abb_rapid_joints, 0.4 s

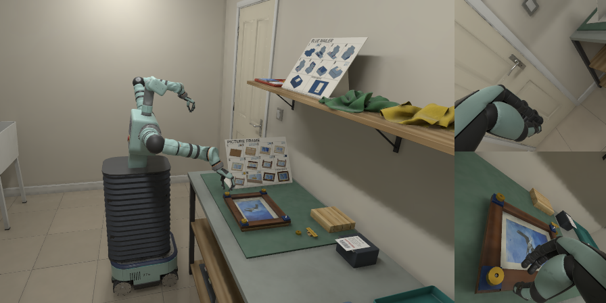R joints -37 98 31 107 78 -64 84, 411 -568 935, 0 -1 -100, 75 -66 1, 22, tips 13 22 105, 20 56 106, 6 57 105. L joints 36 140 -18 120 139 -53 36, 412 366 1153, 1 -1 -100, -100 3 -1, 0, tips 12 -36 104, 20 -41 105, 6 -43 105. Torso joints 220. Base. Camera -79 -1922 1635, 32 89 -33, 95 -32 5
T_ROB_R: MoveAbsJ [-37.2,97.5,31.0,106.6,78.0,-63.7,84.5], vmax, fine, tool0;
T_ROB_R: g_MoveTo 21.9;
T_ROB_R: Set_thumb [12.8,22.0,104.6];
T_ROB_R: Set_index [20.3,56.4,105.8];
T_ROB_R: Set_middle [5.5,56.6,105.2];
T_ROB_L: MoveAbsJ [35.9,140.0,-18.0,120.4,138.7,-53.0,35.6], vmax, fine, tool0;
T_ROB_L: g_MoveTo 0.0;
T_ROB_L: Set_thumb [11.7,-35.9,103.9];
T_ROB_L: Set_index [19.9,-41.5,105.4];
T_ROB_L: Set_middle [5.5,-43.4,104.8];
Set_torso [220.1];
Set_base [0.0,0.0,0.0];

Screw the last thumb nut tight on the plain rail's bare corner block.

T_ROB_R: MoveAbsJ [-37.1,97.7,30.8,106.4,78.1,-63.3,84.3], vmax, fine, tool0;
T_ROB_R: g_MoveTo 21.5;
T_ROB_R: Set_index [20.3,56.6,105.8];
T_ROB_R: Set_middle [5.5,56.1,105.4];
T_ROB_L: MoveAbsJ [35.5,140.1,-17.5,120.4,138.6,-52.9,35.8], vmax, fine, tool0;
T_ROB_L: Set_thumb [12.1,-38.6,102.9];
T_ROB_L: Set_index [19.4,-39.8,105.1];
T_ROB_L: Set_middle [5.6,-41.4,104.2];
Set_base [-14.4,-71.7,3.2];
